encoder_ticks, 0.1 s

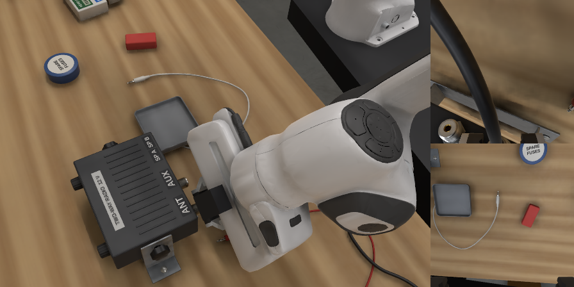R joints 4 -4 -2 120 6 59 -185, 608 -322 288, 9 9 -99, 9 -99 -9, 80. L joints 26 28 6 130 1 -13 39, 601 28 54, 48 -33 -81, -7 91 -41, 27. Camera 714 293 619, -24 -52 -82, -92 38 3
2097,2000,2028,3408,2115,2721,-59,80,2343,2363,2113,3525,2063,1902,2490,27

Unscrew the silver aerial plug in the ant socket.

2097,1999,2028,3409,2115,2720,-59,80,2612,2357,1859,3502,2102,2010,2505,27
